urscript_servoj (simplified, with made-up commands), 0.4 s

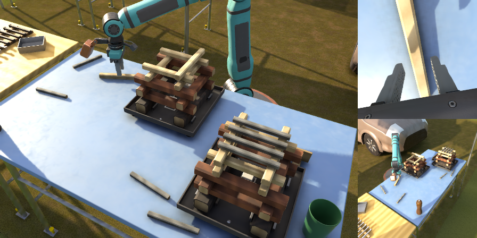R joints 52 3 104 0 73 17, 438 -486 47, 0 0 -100, 94 35 0, 42. Base. Camera 1428 260 849, -67 -30 -68, -41 91 -1
servoj([0.9098, 0.0528, 1.8201, -0.0024, 1.2688, 0.3030])
rq_move(158)
set_base([0.000, 0.000, 0.0000])

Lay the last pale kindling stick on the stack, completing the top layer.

servoj([0.9098, 0.0664, 1.8625, -0.0026, 1.2136, 0.3401])
